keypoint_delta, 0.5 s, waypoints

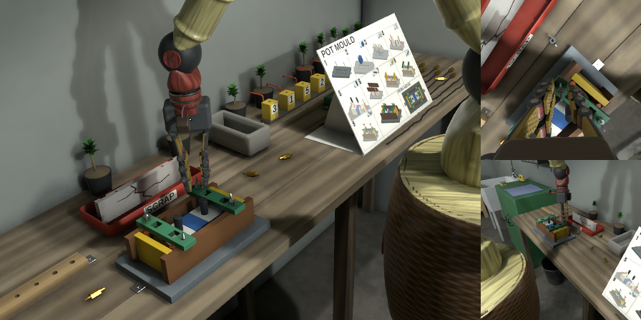R -136 577 971, 0 100 0, 100 0 4, 22. Camera 693, -3 49 87, 100 7 0

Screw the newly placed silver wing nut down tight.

R484478502526500490474500510
